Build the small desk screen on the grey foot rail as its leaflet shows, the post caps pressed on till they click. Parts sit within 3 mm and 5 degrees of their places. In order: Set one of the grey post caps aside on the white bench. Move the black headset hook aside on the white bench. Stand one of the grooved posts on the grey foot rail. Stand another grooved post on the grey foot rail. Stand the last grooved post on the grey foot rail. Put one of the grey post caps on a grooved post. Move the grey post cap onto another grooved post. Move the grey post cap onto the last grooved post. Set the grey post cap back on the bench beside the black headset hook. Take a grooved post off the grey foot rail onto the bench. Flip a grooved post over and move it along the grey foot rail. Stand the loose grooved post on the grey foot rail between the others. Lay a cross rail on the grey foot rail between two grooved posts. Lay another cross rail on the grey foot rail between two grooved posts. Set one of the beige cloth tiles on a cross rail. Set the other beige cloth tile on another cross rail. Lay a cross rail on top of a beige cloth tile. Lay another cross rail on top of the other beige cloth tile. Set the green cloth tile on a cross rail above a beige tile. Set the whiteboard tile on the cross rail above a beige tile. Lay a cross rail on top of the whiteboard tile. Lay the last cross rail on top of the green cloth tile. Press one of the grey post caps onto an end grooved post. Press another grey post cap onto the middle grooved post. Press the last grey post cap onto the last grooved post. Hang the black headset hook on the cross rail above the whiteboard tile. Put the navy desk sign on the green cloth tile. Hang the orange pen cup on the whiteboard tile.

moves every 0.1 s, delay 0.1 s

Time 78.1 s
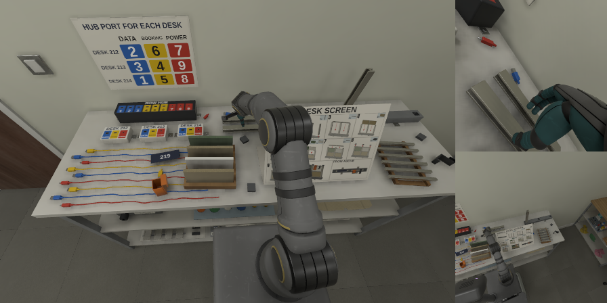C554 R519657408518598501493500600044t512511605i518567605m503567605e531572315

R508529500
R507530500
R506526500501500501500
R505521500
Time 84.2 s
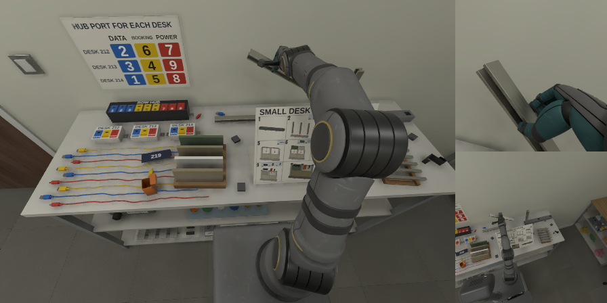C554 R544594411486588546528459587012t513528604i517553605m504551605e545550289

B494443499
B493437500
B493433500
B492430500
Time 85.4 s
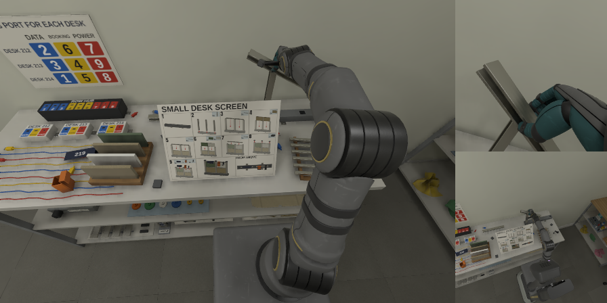C554 R544594411486588546528459587012t513528604i517553605m504551605e544550289

B495453500
B496461500
B497470500
B498479500
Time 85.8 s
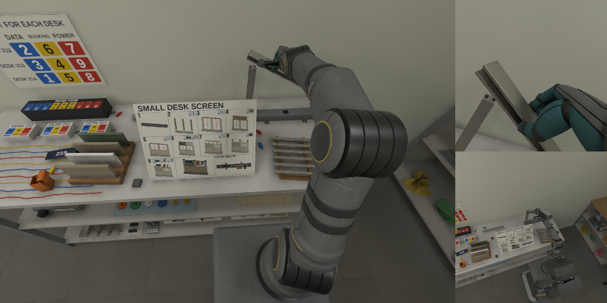C554 R543594411486588546528459587012t513528604i517553605m504551605e544550289

R498500501500500499500 B499488500
hold
hold
R499499500
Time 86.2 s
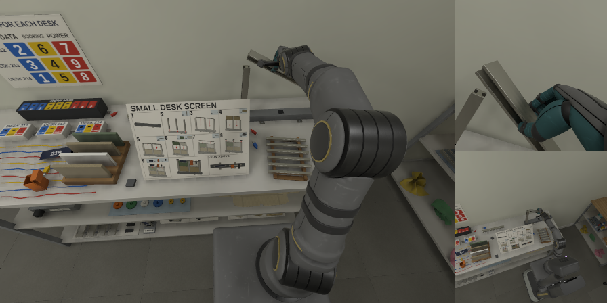C554 R544594411487588546528459587012t513528604i517553605m504551605e544550289

hold
hold
hold
hold
R513496501504502503500
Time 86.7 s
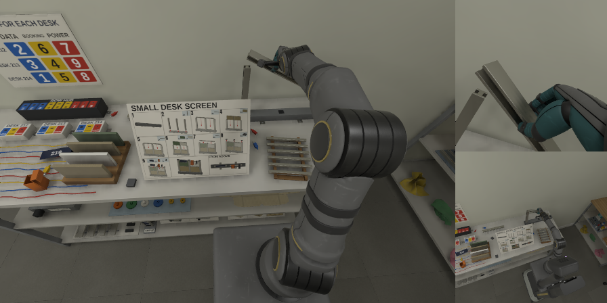C554 R544594411487588546528459587012t513528604i517553605m504551605e545550289

R526492501508504507500
R537491502513507511500
R542493503517509513500
R542499503519510514500
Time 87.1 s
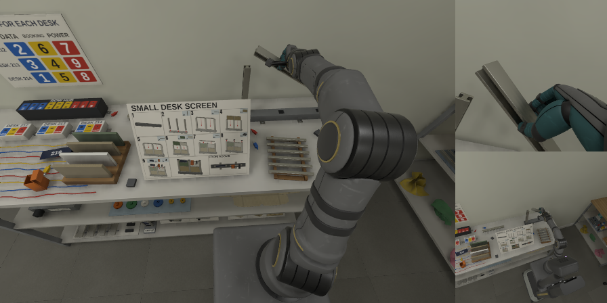C554 R552592412482581556536453580012t513528604i517553605m504551605e548550288

R542506503519511515500
R542513503520511516500
R542518504520511516500
R541524504520511516500
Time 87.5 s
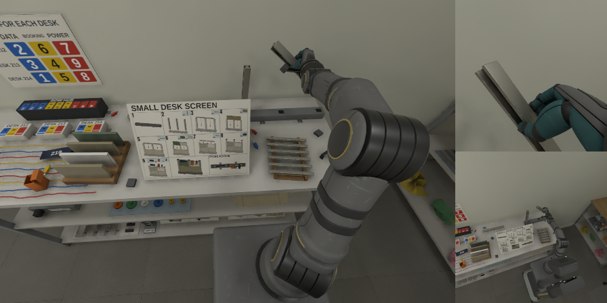C554 R565594414477564573553445565012t513528604i517553605m504551605e552552290

R541527504519511516500
R540531504519511516500
R540532505519511516500
R539534505520511516500
